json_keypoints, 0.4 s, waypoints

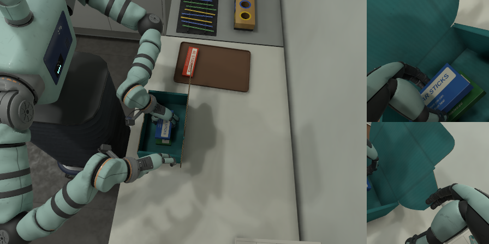R 441 -301 182, 19 9 -98, 89 41 21, 65, tips 13 0 105, 18 78 105, 3 78 105. L 431 -110 65, 0 1 -100, -100 1 0, 50, tips 13 -8 104, 18 -69 105, 3 -70 105. Base. Camera 511 -502 941, -1 42 -91, 100 9 3
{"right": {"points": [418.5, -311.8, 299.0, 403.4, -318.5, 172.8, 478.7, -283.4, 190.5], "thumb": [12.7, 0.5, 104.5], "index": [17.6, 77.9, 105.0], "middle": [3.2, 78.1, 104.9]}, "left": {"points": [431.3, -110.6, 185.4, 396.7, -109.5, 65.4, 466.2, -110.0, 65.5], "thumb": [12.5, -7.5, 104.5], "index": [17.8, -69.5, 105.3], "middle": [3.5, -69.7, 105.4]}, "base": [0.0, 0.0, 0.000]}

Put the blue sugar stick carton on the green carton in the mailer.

{"right": {"points": [418.1, -311.9, 299.1, 403.1, -318.7, 172.8, 478.4, -283.5, 190.6], "thumb": [12.8, 0.5, 104.2], "index": [17.6, 77.7, 105.0]}, "left": {"points": [430.9, -109.6, 154.3, 404.0, -108.9, 34.2, 458.8, -109.4, 34.4], "thumb": [13.7, -23.6, 102.7], "index": [17.6, -58.9, 104.3], "middle": [3.5, -62.1, 104.2]}, "base": [0.0, -0.1, 0.000]}
